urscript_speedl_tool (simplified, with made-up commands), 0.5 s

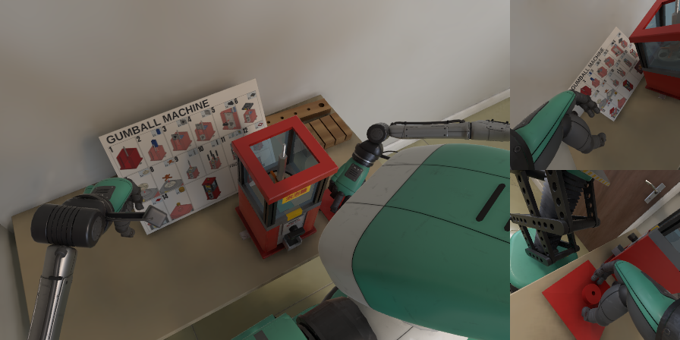R 263 896 494, -1 100 -2, -64 -2 -77, 54, tips 15 12 124, 23 81 125, 6 81 125, -10 40 66, -21 39 60. L -225 610 300, -1 100 1, 8 1 -100, 39, tips 14 -20 124, 24 -74 126, 7 -74 126, -10 -40 66, -21 -39 59. Base. Camera 925, 1 83 56, 100 -1 0

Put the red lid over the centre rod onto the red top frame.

right: speedl(in_tool([0.000, 0.000, 0.000, 0.00, 0.00, 0.00]), a=5)
right: rq_move(207)
right: set_thumb([0.000, 0.030, -0.001])
right: set_index([0.000, -0.028, 0.000])
right: set_middle([0.000, -0.030, 0.000])
right: set_ring([0.000, 0.000, 0.000])
right: set_little([0.000, 0.000, 0.000])
left: speedl(in_tool([0.000, 0.000, 0.000, 0.00, 0.00, 0.00]), a=5)
left: rq_move(153)
left: set_thumb([0.000, 0.000, 0.000])
left: set_index([0.000, 0.000, 0.000])
left: set_middle([0.000, 0.000, 0.000])
left: set_ring([0.000, 0.000, 0.000])
left: set_little([0.000, 0.000, 0.000])
set_base([0.000, 0.000, 0.000])
